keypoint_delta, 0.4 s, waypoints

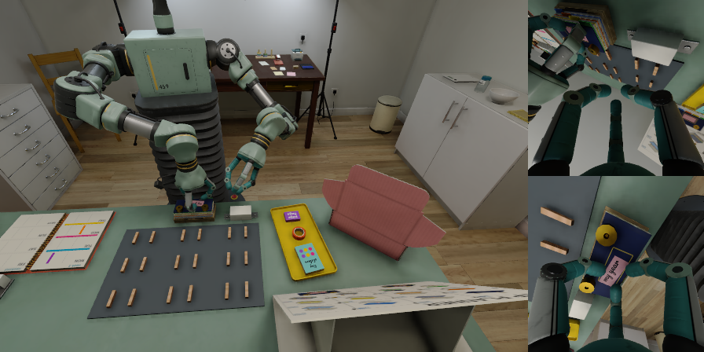R -219 584 560, 0 100 0, 3 0 100, 31, tips 0 -24 133, 20 11 132, -20 12 132. L -85 508 548, -47 60 -64, 64 74 22, 18, tips 0 17 146, 15 -9 146, -15 -9 147. Base. Camera 627, 1 64 77, 100 -1 0

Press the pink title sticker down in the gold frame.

R500502500500501508499501492t500505500i496498501m503498501 L500500500497497499502504501t500500500i500501500m501501499 B500500500
